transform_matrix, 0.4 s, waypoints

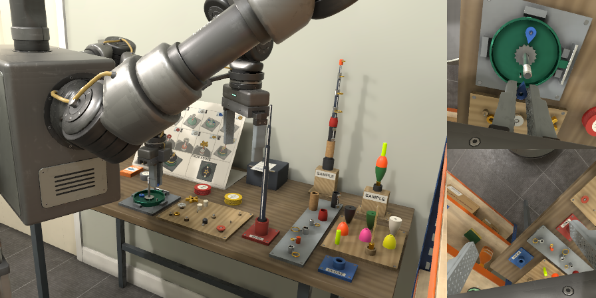R 356 -269 313, -1 0 -100, 26 97 0, 110. L 422 166 69, 1 -1 -100, 95 32 1, 13. Camera -195 -827 561, 64 71 -31, 75 -66 4
right matrix: -0.965 0.261 -0.005 0.356 0.261 0.965 -0.003 -0.269 0.004 -0.004 -1.000 0.313; gripper: 0.110
left matrix: -0.323 0.946 0.011 0.422 0.946 0.323 -0.011 0.166 -0.014 0.006 -1.000 0.069; gripper: 0.013

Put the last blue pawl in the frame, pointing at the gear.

right matrix: -0.965 0.261 -0.005 0.356 0.261 0.965 -0.003 -0.270 0.004 -0.004 -1.000 0.313
left matrix: -0.325 0.946 0.011 0.422 0.946 0.325 -0.009 0.166 -0.012 0.008 -1.000 0.056; gripper: 0.000
